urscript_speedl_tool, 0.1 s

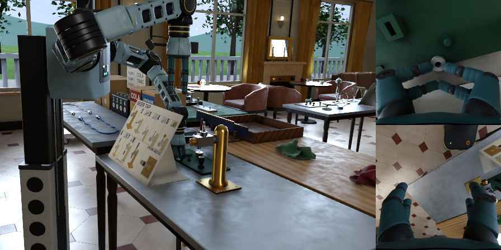R -24 124 1047, 0 100 0, -3 0 100, 112, tips 19 -66 131, 19 66 131, -19 66 131, -19 -66 131. L -31 535 1632, 0 100 0, 25 0 -97, 15, tips 19 15 109, 19 -16 109, -19 -7 108, -19 7 108. Base. Camera 544, 1 22 98, 100 -4 0

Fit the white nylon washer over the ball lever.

speedl(in_tool([0.000, 0.000, 0.000, 0.00, 0.00, 0.00]), a=5) # right
rq_move(0) # right
set_thumb([0.000, 0.000, 0.000]) # right
set_index([0.000, 0.000, 0.000]) # right
set_middle([0.000, 0.000, 0.000]) # right
set_ring([0.000, 0.000, 0.000]) # right
speedl(in_tool([0.000, 0.000, -0.031, 0.00, 0.00, 0.00]), a=5) # left
rq_move(255) # left
set_thumb([0.000, 0.000, 0.000]) # left
set_index([0.000, 0.000, 0.000]) # left
set_middle([0.000, 0.000, 0.000]) # left
set_ring([0.000, 0.000, 0.000]) # left
set_base([0.000, 0.000, 0.00])
